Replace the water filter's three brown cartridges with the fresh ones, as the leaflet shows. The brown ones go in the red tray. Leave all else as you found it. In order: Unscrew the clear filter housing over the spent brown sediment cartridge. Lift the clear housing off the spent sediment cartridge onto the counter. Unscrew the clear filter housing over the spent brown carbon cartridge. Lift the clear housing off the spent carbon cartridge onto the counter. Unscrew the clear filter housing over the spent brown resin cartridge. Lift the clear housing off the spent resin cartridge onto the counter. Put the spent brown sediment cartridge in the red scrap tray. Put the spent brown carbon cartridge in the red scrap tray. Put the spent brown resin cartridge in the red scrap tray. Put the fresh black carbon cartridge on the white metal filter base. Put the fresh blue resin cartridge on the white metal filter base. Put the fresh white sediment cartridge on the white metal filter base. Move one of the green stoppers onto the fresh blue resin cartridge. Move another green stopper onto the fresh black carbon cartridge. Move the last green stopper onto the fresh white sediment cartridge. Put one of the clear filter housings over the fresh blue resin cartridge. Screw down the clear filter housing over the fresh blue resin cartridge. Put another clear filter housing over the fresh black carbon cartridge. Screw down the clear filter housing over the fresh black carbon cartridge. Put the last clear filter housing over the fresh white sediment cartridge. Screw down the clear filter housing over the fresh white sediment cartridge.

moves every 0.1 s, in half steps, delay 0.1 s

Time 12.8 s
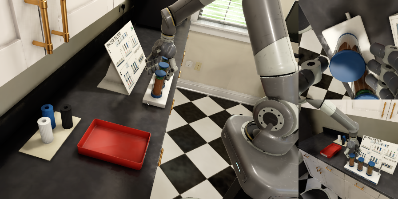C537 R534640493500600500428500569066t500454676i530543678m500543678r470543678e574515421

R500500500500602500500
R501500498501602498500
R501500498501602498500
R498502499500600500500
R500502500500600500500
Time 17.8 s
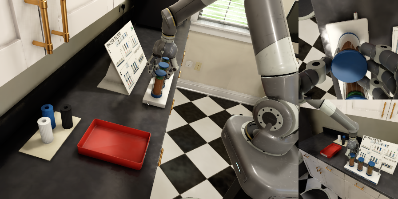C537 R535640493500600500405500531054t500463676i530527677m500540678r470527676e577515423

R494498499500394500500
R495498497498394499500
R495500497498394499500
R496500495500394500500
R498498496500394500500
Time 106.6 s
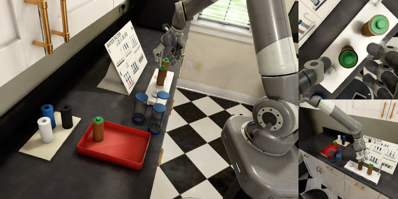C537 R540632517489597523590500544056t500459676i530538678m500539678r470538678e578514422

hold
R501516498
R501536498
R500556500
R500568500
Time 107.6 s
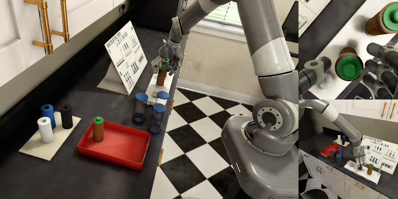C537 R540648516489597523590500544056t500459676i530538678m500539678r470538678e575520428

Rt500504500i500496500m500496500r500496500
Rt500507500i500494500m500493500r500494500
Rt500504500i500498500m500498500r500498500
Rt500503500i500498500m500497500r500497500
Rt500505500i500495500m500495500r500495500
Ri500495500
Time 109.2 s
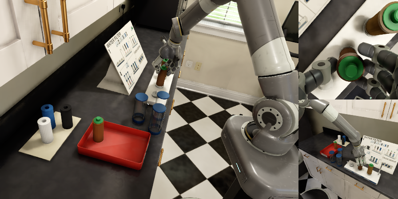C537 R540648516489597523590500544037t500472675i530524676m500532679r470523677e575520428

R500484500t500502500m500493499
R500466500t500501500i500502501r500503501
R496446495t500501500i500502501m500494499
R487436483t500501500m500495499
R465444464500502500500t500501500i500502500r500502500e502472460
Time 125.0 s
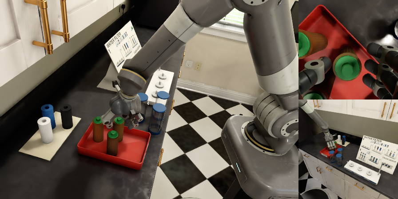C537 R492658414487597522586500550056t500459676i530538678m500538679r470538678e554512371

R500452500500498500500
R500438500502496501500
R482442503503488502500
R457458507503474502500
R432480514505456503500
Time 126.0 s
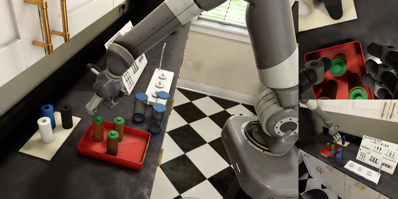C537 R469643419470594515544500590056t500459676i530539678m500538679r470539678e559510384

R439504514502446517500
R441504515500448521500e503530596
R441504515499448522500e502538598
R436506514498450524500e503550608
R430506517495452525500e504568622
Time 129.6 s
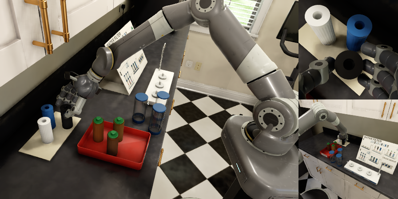C537 R436658426444579475460500592040t500468676i530528678m500531678r470528678e553543435

Rt500510497i500495499m500494499r500495499
Rt500512496i500494498m500493498r500494498
Rt500512497i500494499m500491498r500494499
Rt500509498m500490498
Rt500507499i500498500
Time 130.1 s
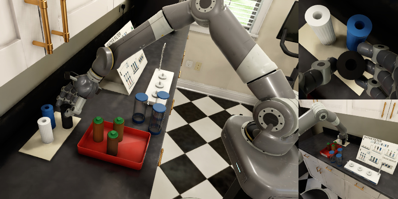C537 R436658426444579475460500592037t500472674i530523676m500532678r470523677e553543435

Rt500506499i500500501m500492499r500498500
Rt500504499i500501501m500494499r500499500
R500498500t500502500i500503501m500495499r500501501
R500484500t500501500m500496499r500502501
R503470502t500499500
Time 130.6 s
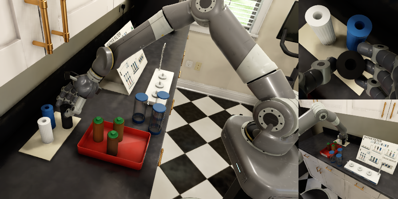C537 R436657426444579475460500592038t500471675i530524677m500532679r470524677e553543435

R517460514i500502500r500502500
R534458529500502500500m500497499
R554468547
R569478560500502500500t500502499m500496499
R575484566500504500500t500505499i500499500m500495499r500499500
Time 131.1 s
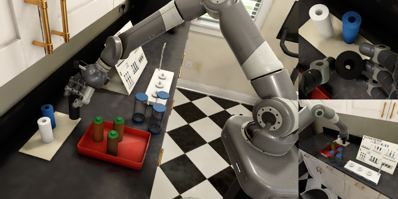C537 R446648434443579477461499592039t500469676i530526678m500531678r470526678e562536436

R576488564498504499500t500506499i500498500r500498500
R574490563498504499500t500506499m500494499
R576490564498504499500
R577490567500504500500t500504499m500495499
R576488564500504500500t500502500
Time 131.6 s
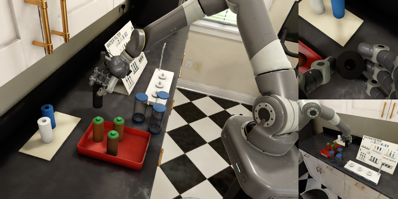C537 R467644453442579479465500594038t500471676i530524678m500532678r470524678e580531442

R576490564498506499500t500501500i500501500m500496499r500501500
R573490565498506499500
R575488566500504500500e560498512
R576488564500504500500t500501499
R578490565500506500500i500501500r500501500
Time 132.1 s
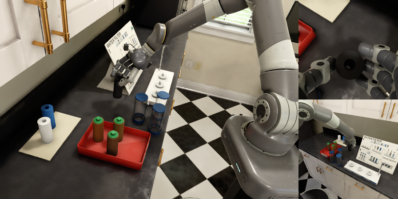C537 R488641471441579482470499595039t500470676i530525678m500532678r470525678e597528445

R574490563500506500500m500497499
R574490563498504499500t500501500
R575488566498504499500t500504499i500499500m500495499r500499500
R575488566500506500500t500506499i500498500r500498500
R576490564m500494499
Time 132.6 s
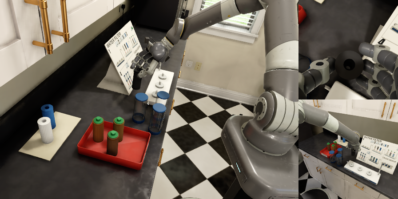C537 R512638491440579485476500597038t500469676i530525678m500531678r470525678e613528446

R576490564500504500500t500505499e512496495
R575490566498504499500t500503499m500495499e492488491
R573488565500504500500t500502500i500501500m500496499r500501500e485492494
R574492563501504498500t500501500e495500501
R568500558e503512511
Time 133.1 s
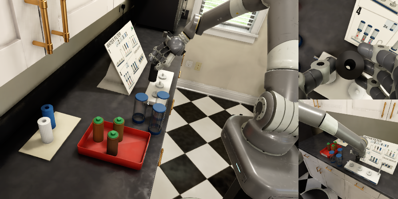C537 R531636508439579487479500598038t500470676i530524678m500532678r470524678e614527445

R557512549500502500500i500501500m500497499r500501500e498518515
R533522531t500501499e497518514
R512526511
R503516502t500501500m500497500r500501500
R502506501m500496500
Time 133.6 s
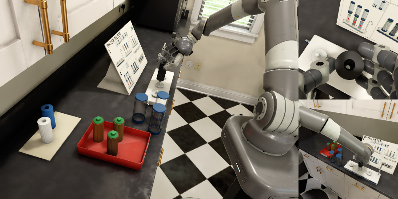C537 R541640517439579488480500598039t500469676i530525678m500531678r470525678e614531449

R500500500t500504499i500499500m500495499r500499500
hold
Rt500504499m500497499r500499500
Rt500502499i500501500
R501502498500502500500t500501500r500501500
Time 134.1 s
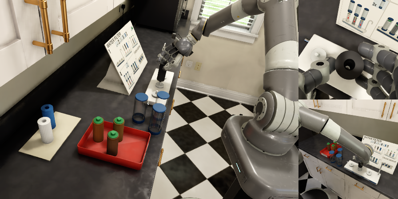C537 R541640517439579488480500598039t500469676i530524678m500531678r470524678e614532449

R501506498
R501510498
R500516500
R500518500t500503499
R500516500
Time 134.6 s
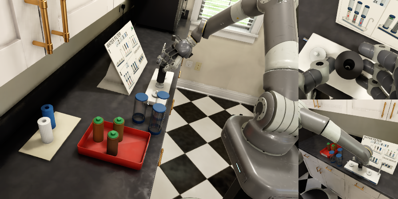C537 R541643517439579488481500598039t500469676i530525678m500531678r470525678e615532450

R501516498
R501518498i500499500
R500518500m500496499r500499500
R500514500
R500508500
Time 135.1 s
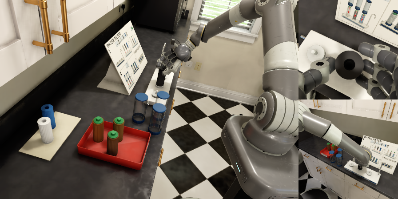C537 R541648517439579488481500598039t500469676i530525678m500531678r470525678e615535452

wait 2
Rt500501500m500498500
R500498500t500500501m500500501
Rt500498500i500502500m500502500r500502500
Rt500497500i500503500m500503500r500503500
Rt500496499i500505500m500504499r500505500
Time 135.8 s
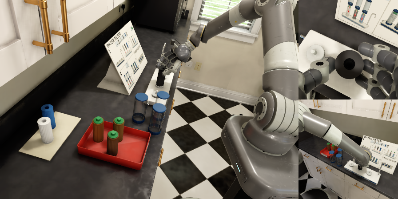C537 R541648517439579489481500598040t500468676i530525678m500532679r470525678e615535452

Rt500492500i500511500m500508500r500511500
Rt500493500i500511500m500506500r500511500
Rm500503500r500509500
hold
R502498501
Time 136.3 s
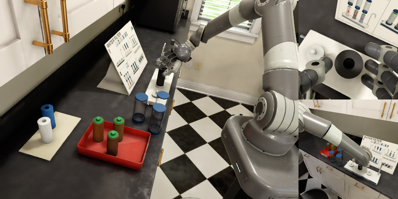C537 R541649517439579488481500598055t500461676i530537678m500539678r470537678e615535452

hold
hold
hold
R500484500
R498464499
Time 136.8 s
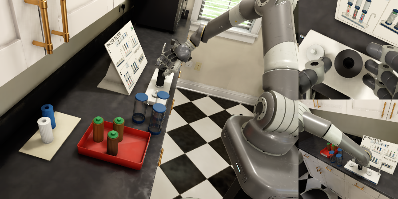C537 R542648517439579488481500598056t500460676i530538678m500539678r470538678e615535452

R498440496
R492430491500498500500
R473438471500494500500
R451458449499490502500
R434478434499488502500
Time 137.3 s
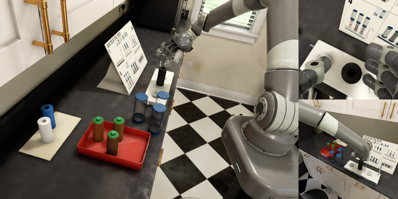C537 R537632513440579487479499598056t500460676i530538678m500539678r470538678e613527445

R427494426499488502500
R428504424499488502500
R426508423498486503500
R428510424498484503500e478500499
R427510426499484502500e476502502
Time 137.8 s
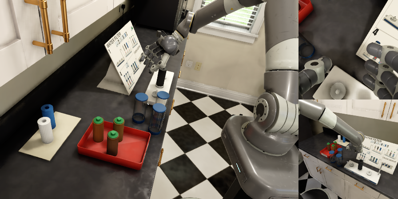C537 R515632490440577478465500594056t500460676i530538678m500539678r470538678e605522440

R425510425499484502500
R424510427498482503500
R422510430498482503500
R420510434499482502500
R419510433499482502500
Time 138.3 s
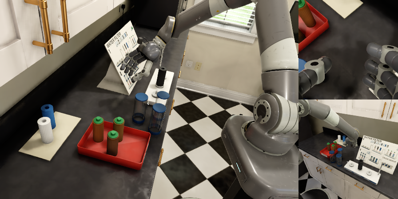C537 R496635471443576468451500587056t500460676i530538678m500539678r470538678e597524441

R415510435498482503500
R415510440498482503500
R414510441498482503500
R411510442499482502500
R410510444499484502500
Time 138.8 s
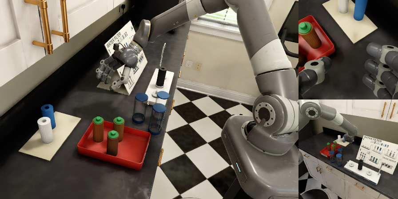C537 R470638452449574455435501576056t500460676i530538678m500539678r470538678e577533443

R408510447498484503500
R408510452500484504500
R407510453500486504500
R406510451499488502500
R406512451499488502500
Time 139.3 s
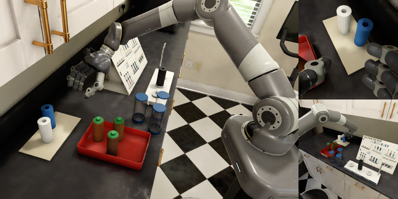C537 R446641439455572448425500566056t500460676i530538678m500539678r470538678e561544442

R408512452498488503500
R411510454498490503500
R416508457501492503500
R437506466501496503500
R459504479499498502500
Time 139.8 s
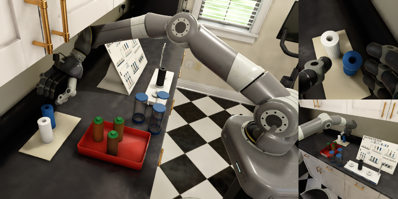C537 R422644426460571442418500557056t500460676i530538678m500539678r470538678e539563433

R482500492
hold
hold
hold
hold
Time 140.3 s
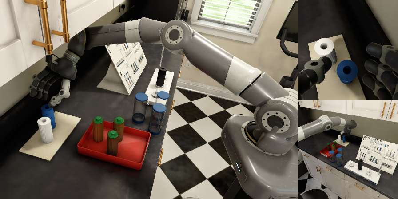C537 R418644424460571442418500557056t500460676i530538678m500539678r470538678e535569430

hold
R500514500
R503532499
R503550499
R500554500
R500546500
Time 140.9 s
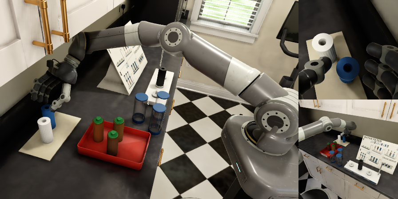C537 R419650424460571441418500557056t500460676i530538678m500539678r470538678e534572430

R500532500502500501500
R501516498
hold
hold
Rt500504500i500496500m500495500r500496500
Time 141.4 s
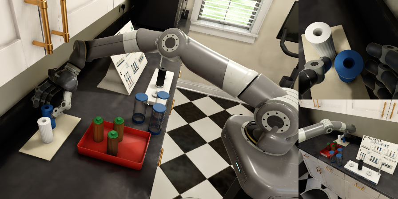C537 R419658424460571442418500557056t500460676i530538678m500539678r470538678e533576431

Rt500505500i500490500m500489500r500489500
Rt500505500m500494500r500490500
Rt500505500i500496500m500495500r500495500
Rt500505500i500497500m500497500r500497500
Rt500505500
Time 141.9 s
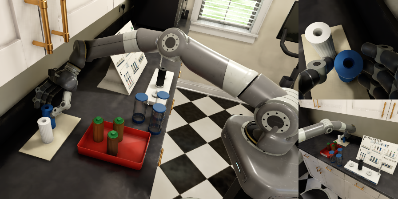C537 R419658424460571442418500557044t500464676i530529678m500531678r470529678e533576431

Rt500502499
Rt500507498i500497499m500496499r500496499
Rt500511497i500494499m500493498r500494499
Rt500512497m500492498
Ri500495499m500490497r500495499
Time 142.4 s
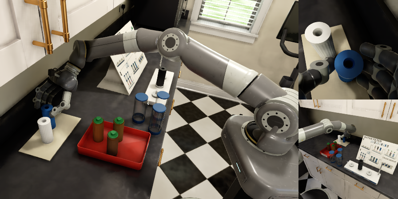C537 R419658424460571442418500557038t500469675i530526677m500530679r470525677e533576431

Rt500508498m500491498
Rt500505498i500499500m500492498r500497499
R500496500t500502500i500502501m500494499r500499500
R500484500t500501500
R505468503t500501500i500503501m500495499r500500501
R522454515500502500500
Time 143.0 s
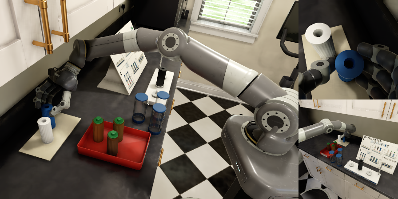C537 R418657424460571442418500557038t500469676i530523677m500530679r470525677e534575431

R543452529500504500500t500501500r500501500e544440532
R565458544500508500500m500496499
R580468553498510499500t500501500i500501500
R585472556498510499500t500501500
R587476557498508499500
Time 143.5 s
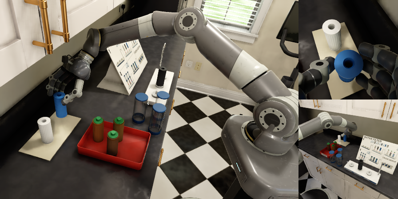C537 R432646433456571445421499562039t500468676i530525678m500530679r470525678e547558439

R585476556498510499500
R584476558501512498500t500502499m500496499
R584476558501512498500
R585476556498512499500
R586476559498512499500t500503499i500499500m500495499r500499500
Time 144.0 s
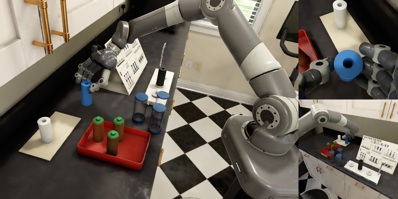C537 R456639449450571450429499571039t500468676i530526678m500530678r470525678e568542445

R585476560500514500500t500504499
R583476559498514499500t500505499i500498500m500494499r500498500
R581476560498514499500
R578478565501516498500m500495499r500499500
R578478565499516497500t500503499i500501500e557482498
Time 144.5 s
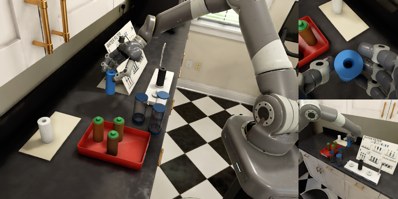C537 R479632466443570458440499580038t500469676i530524678m500530679r470524678e587532446

R577476567498516499500t500502500m500496499r500501500e554486499
R576476569500516500500t500501500
R572476571500514500500i500501500
R569476572500514500500
R568476574500516500500i500501500m500497499r500501500
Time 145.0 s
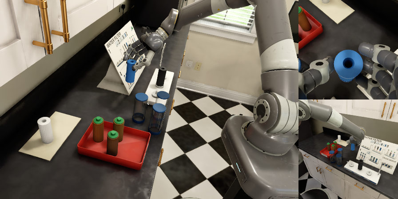C537 R501626486437571467453500588038t500468676i530525678m500530679r470525678e601527445

R567476576500516500500
R566476577500516500500
R564478578500516500500
R564478578498514499500t500502499m500496499r500499500
R565478576500514500500t500503499i500499500
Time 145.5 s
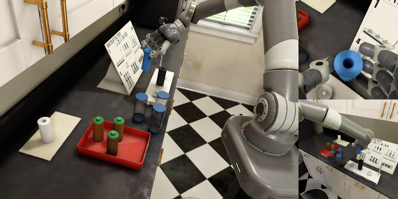C537 R521619510433571478469500595039t500468676i530526678m500530678r470526678e610528446

R566484577500514500500
R565492579500514500500m500495499
R562508577500512500500t500503499
R557524570500510500500e523546532
R548544557500510500500m500496499
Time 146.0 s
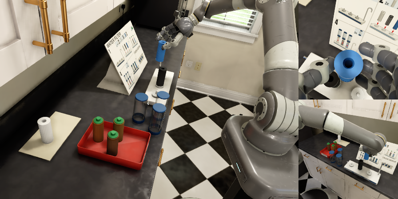C537 R537616530431571486480500598038t500468676i530525678m500530678r470525678e614534451

R539562545502510501500
R524576530502508501500m500495499
R515580518500508500500
R507566508
R503544502503504499500
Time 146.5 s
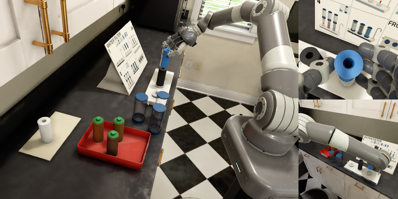C537 R547636541430571491488501599038t500468676i530525678m500530678r470525678e618549460

R501520498
hold
R500500500
hold
hold
